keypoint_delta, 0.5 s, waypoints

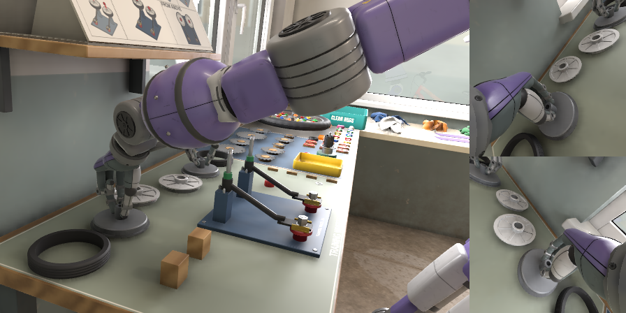R -63 311 1022, 0 100 0, -98 0 -19, 13, tips 15 32 124, 24 59 125, 6 60 125, -10 40 61. L -186 311 664, 0 100 0, 65 0 -76, 13, tips 15 -32 124, 24 -60 126, 7 -60 125, -10 -40 61. Base. Camera 349, 3 27 96, 99 -10 0

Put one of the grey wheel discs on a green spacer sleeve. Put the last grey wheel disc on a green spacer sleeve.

R500481500487501498513501503t502520493i498490496m499490496r500502495 L500481500491501510508501489t502481494i498510497m499508497r500499496
